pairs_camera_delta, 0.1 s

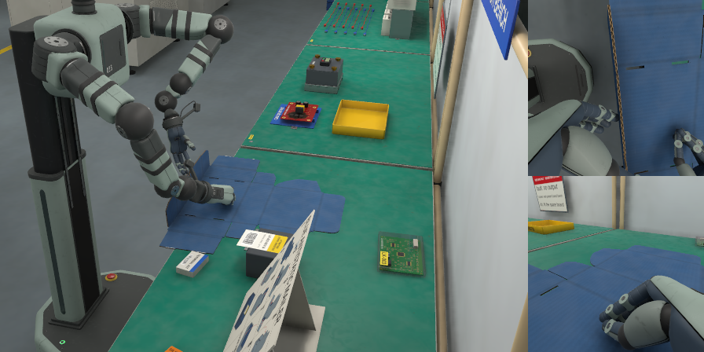R -118 62 1824, 3 23 97, 100 0 -3, 0, tips 11 37 102, 19 42 106, 3 42 105, -9 35 98. L -225 -52 1867, 52 67 -53, 19 -70 -69, 81, tips 12 10 103, 21 -84 106, 3 -90 105, -10 -90 102. Base. Camera 940, 2 -88 -47

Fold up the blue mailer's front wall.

R: position x=-7 y=+13 z=+4 rotation rx=-0.5 ry=-0.6 rz=+0.9 grip=+1 thumb thumb_x=+0 thumb_y=+0 thumb_z=+0 index index_x=+0 index_y=-2 index_z=-1 middle middle_x=+0 middle_y=-1 middle_z=+0 ring ring_x=-1 ring_y=+7 ring_z=+5 | L: position x=-2 y=-1 z=+1 rotation rx=-0.2 ry=+0.0 rz=-0.3 thumb thumb_x=+0 thumb_y=+0 thumb_z=+0 index index_x=-1 index_y=-4 index_z=-1 middle middle_x=+0 middle_y=+0 middle_z=+0 ring ring_x=+0 ring_y=+1 ring_z=+0 | base forward=+0 left=+0 turn_left=+0.0
